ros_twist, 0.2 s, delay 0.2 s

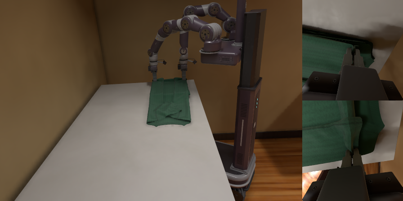R 356 -31 65, 1 0 -100, 50 -87 0, 8. L 557 84 66, 0 1 -100, 50 -86 -1, 8. Base. Camera -438 1544 657, 54 -74 -40, -83 -55 -8

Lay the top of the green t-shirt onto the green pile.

right_twist: {linear: {x: -0.002, y: 0.006, z: -0.024}, angular: {x: 0.00, y: 0.00, z: 0.00}}
right_gripper: {position: 0.000}
left_twist: {linear: {x: -0.003, y: 0.006, z: -0.026}, angular: {x: 0.00, y: 0.00, z: 0.00}}
left_gripper: {position: 0.006}
cmd_vel: {linear: {x: 0.000, y: 0.000}, angular: {z: 0.00}}
